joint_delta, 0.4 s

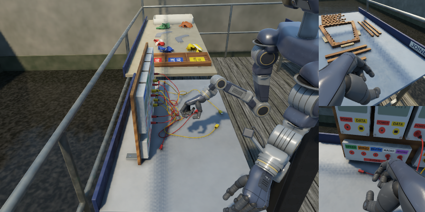R joints 3 -3 -11 123 11 -72 32, 436 -81 144, 15 52 -84, 98 -21 4, 12, tips 17 28 106, 17 66 108, 7 44 74, -10 40 66, -21 39 60. L joints 26 15 24 131 2 -92 41, 378 462 242, 61 -8 -79, -17 -98 -3, 15, tips 15 -26 124, 15 -68 126, 6 -44 74, -10 -40 66, -21 -39 59. Torso joints 614. Base. Camera 534 859 809, 5 -85 -53, -100 -4 -3

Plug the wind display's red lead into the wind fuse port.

R497536497469500497510499t499500500i500500500m500500500r500500500l500501500 L499500499499498501501499t500500500i500500500m500500500r500500499l499500499
